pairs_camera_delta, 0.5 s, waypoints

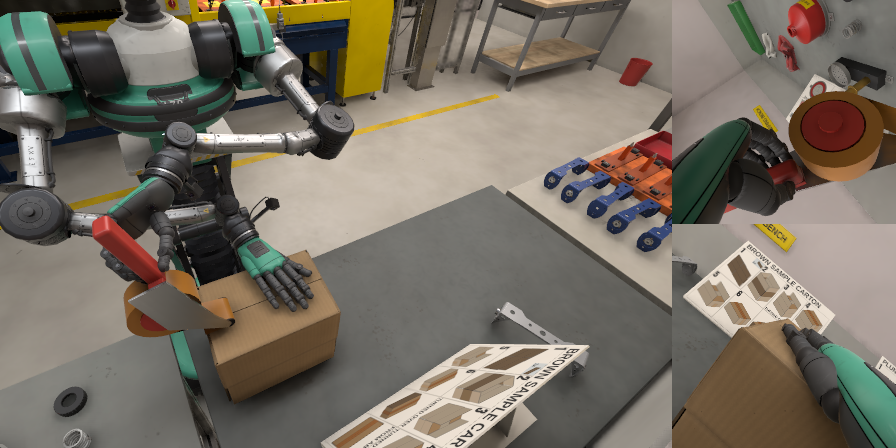R -114 153 783, 26 88 40, 62 16 -77, 30, tips 57 104 74, 27 144 96, 4 154 102, -17 146 96, -40 125 83. L -267 66 520, 49 78 -40, 87 -43 23, 16, tips 11 -35 124, 22 -66 124, 4 -67 125, -13 -68 122, -29 -69 110. Base. Camera 796, 7 -71 -70

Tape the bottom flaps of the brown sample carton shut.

R: position x=-3 y=+11 z=+7 rotation rx=+0.0 ry=-1.0 rz=+1.2 grip=-1 thumb thumb_x=-1 thumb_y=-1 thumb_z=+1 index index_x=+0 index_y=-2 index_z=+2 middle middle_x=+0 middle_y=-3 middle_z=+3 ring ring_x=+0 ring_y=-1 ring_z=+1 little little_x=+0 little_y=+0 little_z=+0 | L: position x=+43 y=-9 z=+19 rotation rx=+0.0 ry=-0.7 rz=+0.5 grip=-15 thumb thumb_x=+14 thumb_y=-31 thumb_z=-15 index index_x=+0 index_y=+8 index_z=-2 middle middle_x=+0 middle_y=+10 middle_z=-3 ring ring_x=+0 ring_y=+7 ring_z=-2 little little_x=+0 little_y=+4 little_z=+0 | base forward=+0 left=+0 turn_left=+0.0
